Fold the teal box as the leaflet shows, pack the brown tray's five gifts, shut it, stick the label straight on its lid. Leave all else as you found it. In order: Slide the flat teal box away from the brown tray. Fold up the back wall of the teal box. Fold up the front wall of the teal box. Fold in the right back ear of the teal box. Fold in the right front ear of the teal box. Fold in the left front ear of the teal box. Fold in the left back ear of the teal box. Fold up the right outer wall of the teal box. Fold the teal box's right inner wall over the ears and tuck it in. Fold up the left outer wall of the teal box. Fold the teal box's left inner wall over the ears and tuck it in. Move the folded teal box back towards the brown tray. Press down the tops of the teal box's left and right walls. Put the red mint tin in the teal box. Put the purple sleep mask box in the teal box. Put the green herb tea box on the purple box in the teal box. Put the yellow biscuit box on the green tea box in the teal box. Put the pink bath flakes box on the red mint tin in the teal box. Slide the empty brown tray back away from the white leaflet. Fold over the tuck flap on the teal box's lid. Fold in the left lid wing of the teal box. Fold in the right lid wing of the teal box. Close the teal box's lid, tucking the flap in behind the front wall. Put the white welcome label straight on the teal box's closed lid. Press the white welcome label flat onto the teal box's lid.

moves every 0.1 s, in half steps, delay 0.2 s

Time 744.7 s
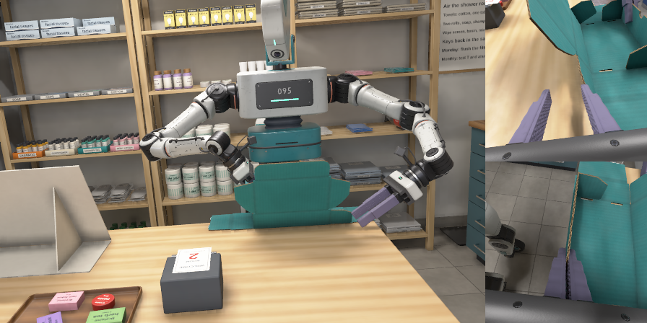C513 R517616587561579500499501400003e416570632 L569614541417556498498500600051e638557613

L452506548500500498504
L441508536
L439502522498498499489
L444504513
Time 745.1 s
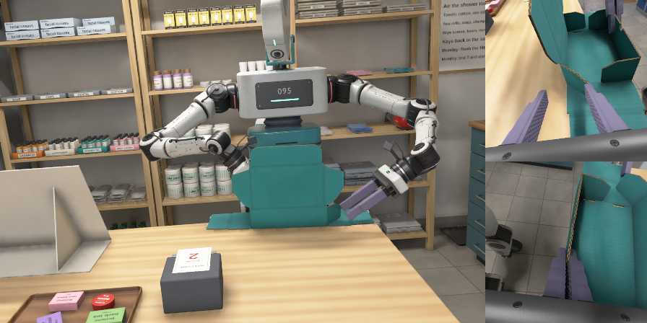C513 R517616585561579497497499400004e416571632 L560612551417555501500499600063e644556618

L450508507498498499470
L459510508
L466510506500498500466
L473512506e492498494
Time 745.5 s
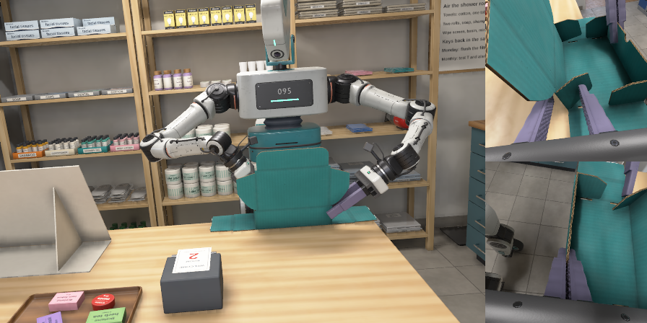C513 R518616586562579500500500400003e417571632 L550613553417556499499500600032e643557616

L479510505
L486506503
hold
hold
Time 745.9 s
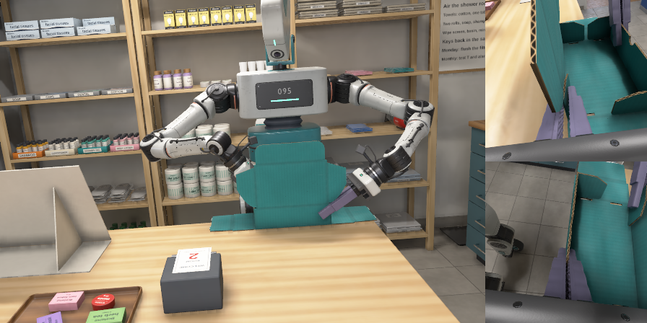C513 R518616586561579500500500400003e417571632 L546615554417556499499500600009e641557615

hold
hold
L495502503500500500524
L506498501
L520490497500500500539
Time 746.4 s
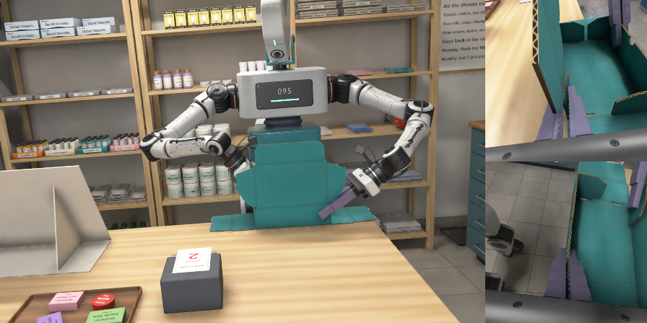C513 R518616586562579500500500400003e417571632 L546615554417556499499500600009e641557615

L546478495
L567470497500500500540
L577468503500500500520
L575470503
